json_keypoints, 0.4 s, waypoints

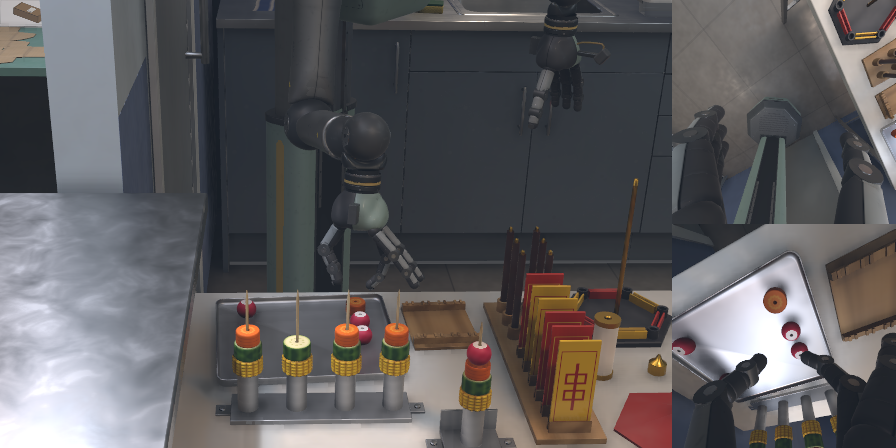R 374 -550 93, 7 -19 -98, 94 35 0, 38, tips 0 -29 145, 23 102 129, 0 27 147, -23 102 129. L 481 -61 280, 0 0 -100, 0 -100 0, 126, tips 0 76 145, 23 -74 147, 0 -74 147, -23 -74 147. Base. Camera 1195 -1807 855, -52 75 -41, 82 57 2
{"right": {"points": [365.6, -526.6, 210.8, 347.1, -559.9, 93.3, 401.7, -539.6, 93.4], "thumb": [0.0, -29.0, 145.0], "index": [23.0, 102.3, 129.4], "middle": [0.0, 27.0, 146.6], "ring": [-23.0, 102.3, 129.1]}, "left": {"points": [481.3, -61.4, 400.1, 481.0, -134.4, 280.0, 481.0, 11.7, 280.1], "thumb": [0.0, 75.7, 144.9], "index": [23.0, -74.1, 146.5], "middle": [0.0, -74.1, 146.5], "ring": [-23.0, -74.1, 146.5]}, "base": [0.0, 0.0, 0.000]}

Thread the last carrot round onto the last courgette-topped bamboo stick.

{"right": {"points": [348.1, -478.8, 177.1, 323.3, -510.0, 60.3, 381.0, -501.4, 60.3], "thumb": [0.0, -29.5, 144.9], "index": [23.0, 102.4, 129.3], "middle": [0.0, 26.9, 146.5], "ring": [-23.0, 102.0, 128.9]}, "left": {"points": [481.2, -61.5, 400.0, 481.1, -134.6, 280.0, 481.1, 11.5, 279.9]}, "base": [0.0, -0.1, 0.000]}
